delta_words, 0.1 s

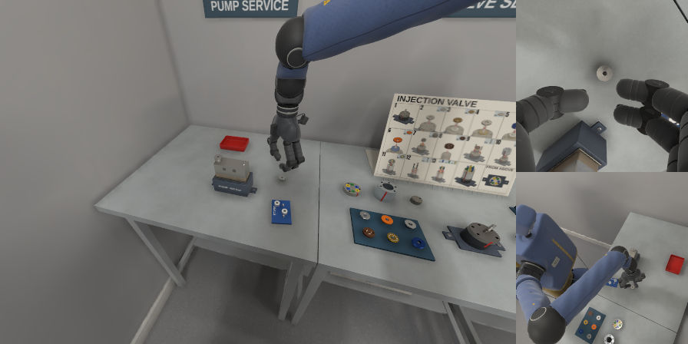R 81 394 513, 0 100 0, 47 0 -88, 26, tips 0 -25 159, 15 24 160, -15 24 160. Base. Head 3 40. Camera 479, 0 65 76, 100 0 0

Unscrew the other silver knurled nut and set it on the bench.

R left 15 up 28 near 2 cw 23 close 1t500500500i500500500m500500500 B500500500 E501500
